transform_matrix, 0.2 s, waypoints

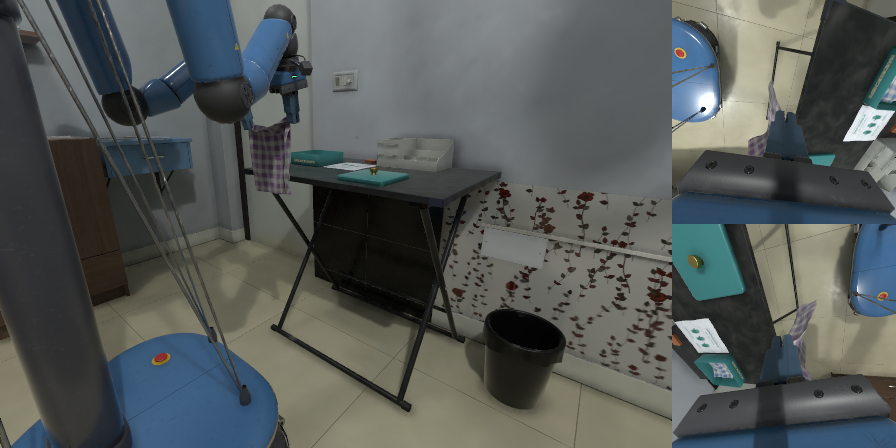R 465 -35 926, 25 12 -96, -97 1 -25, 2. L 465 171 904, 24 -3 -97, 97 1 24, 2. Base. Camera -178 -717 922, 73 60 -31, 64 -77 0
right matrix: 0.021 -0.968 0.252 0.465 -0.993 0.010 0.121 -0.035 -0.119 -0.253 -0.960 0.926; gripper: 0.002
left matrix: 0.000 0.971 0.239 0.465 1.000 0.006 -0.025 0.171 -0.026 0.239 -0.971 0.904; gripper: 0.002
base: 0.000 0.000 0.000

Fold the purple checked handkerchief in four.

right matrix: 0.020 -0.967 0.252 0.465 -0.993 0.010 0.121 -0.035 -0.119 -0.253 -0.960 0.945; gripper: 0.000
left matrix: 0.001 0.971 0.239 0.465 1.000 0.005 -0.025 0.170 -0.025 0.239 -0.971 0.925; gripper: 0.003
